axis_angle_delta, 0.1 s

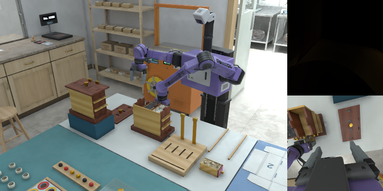R 480 -256 278, 20 4 -98, 18 -98 0, 94. L 434 -61 66, 0 0 -100, 19 -98 0, 56. Base. Camera 1580 1065 1009, -59 -68 -44, -74 67 -3

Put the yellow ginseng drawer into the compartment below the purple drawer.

right position: -0.1 0.0 0.0; rotation: -0.86 0.04 -0.51 0.1
left position: 0.0 0.0 0.0; rotation: 0.37 -0.93 0.00 0.5; gripper: 7.1
base: 0.0 0.0 0.0
